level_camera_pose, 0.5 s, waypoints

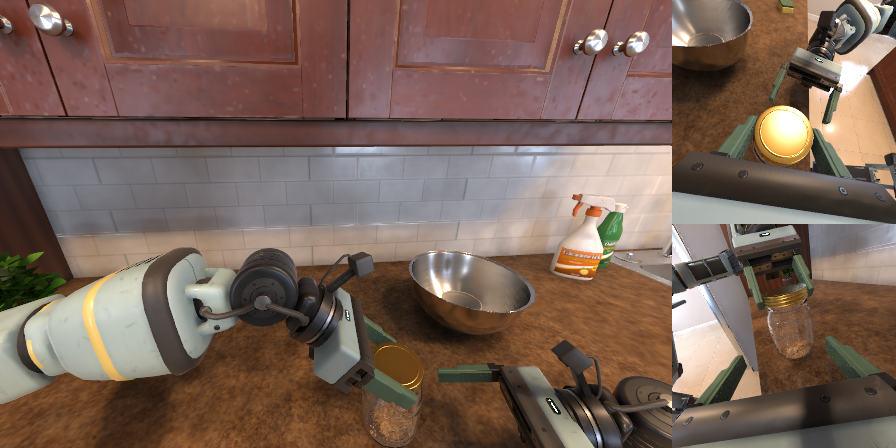R 162 349 211, -97 20 15, 15 -1 99, 110. L 79 294 240, 76 65 3, 5 -2 -100, 72. Camera 1343, 0 34 94, 100 0 0
R541587303403520515515499599110 L520573310576565503505498400072

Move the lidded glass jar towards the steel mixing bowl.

R541587303403521515515499599110 L511571355567565537549499413062
